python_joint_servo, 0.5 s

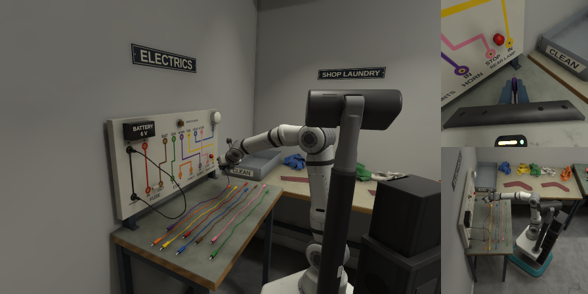R joints -19 6 107 -37 22 46, 646 146 108, 78 3 -63, 4 -100 0, 10. Torso joints 231. Base. Camera -420 597 492, 90 -37 -23, -38 -93 0
arm.servo_j([-0.326, 0.105, 1.859, -0.643, 0.377, 0.796])
arm.gripper.move(0.010)
torso.move(0.231)
base.move(0.000, 0.000, 0.000)

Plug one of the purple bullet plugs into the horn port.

arm.servo_j([-0.264, 0.068, 1.870, 0.316, 0.337, -0.389])
arm.gripper.move(0.000)
